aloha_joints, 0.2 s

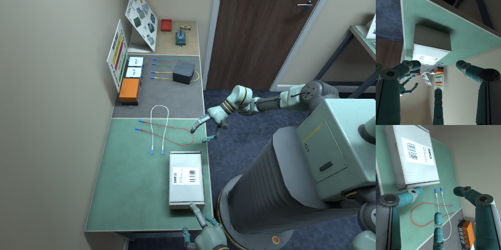R joints 23 29 -8 141 79 -114 112, 486 -177 1028, 73 38 -57, 66 -63 41, 70, tips 0 -43 146, 37 22 147, -38 22 146. L joints 55 56 -46 113 111 -74 -59, 516 171 1044, 33 -68 -66, 66 66 -35, 80, tips 0 48 147, 42 -24 147, -41 -24 147. Torso joints 402. Base. Camera 577 277 1774, -5 -55 -83, -100 3 4
[0.962, 0.970, -0.804, 1.974, 1.945, -1.292, -1.030, 0.56, 0.000, 0.048, 0.147, 0.042, -0.024, 0.147, -0.041, -0.024, 0.147, 0.401, 0.507, -0.148, 2.467, 1.372, -1.996, 1.962, 0.49, 0.000, -0.043, 0.146, 0.037, 0.022, 0.147, -0.038, 0.022, 0.146, 0.402, 0.000, 0.000, 0.000]

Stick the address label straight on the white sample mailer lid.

done
